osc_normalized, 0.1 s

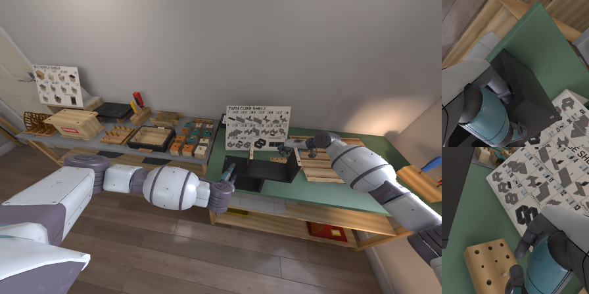R 774 -273 80, 3 5 -100, 66 75 6, 3, tips 24 41 133, 27 76 136, 9 54 93. L 592 30 138, 97 -24 0, 0 0 100, 10, tips 22 -39 154, 31 -69 155, 5 -70 155. Base. Camera 129 14 756, 70 12 -71, 17 -99 0

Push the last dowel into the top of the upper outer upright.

[0.004, -0.002, -0.020, 0.000, 0.000, 0.000, 0.94, 0.000, 0.000, 0.000, 0.000, 0.000, 0.000, 0.000, 0.000, 0.000, 0.000, 0.000, 0.000, 0.000, 0.000, 0.000, 1.00, 0.000, 0.000, 0.000, 0.000, 0.000, 0.000, 0.000, 0.000, 0.000, 0.000, 0.000, 0.000]
